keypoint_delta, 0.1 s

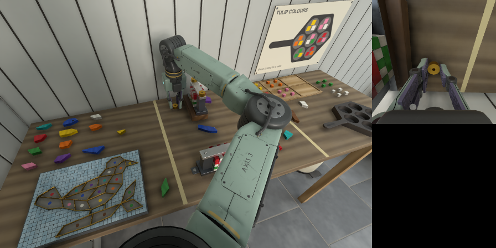R -49 463 588, -3 100 8, -94 0 -33, 24. Base. Camera 487, 0 71 71, 100 0 0

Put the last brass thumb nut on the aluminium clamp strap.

R500496500491500497509500503 B500500500
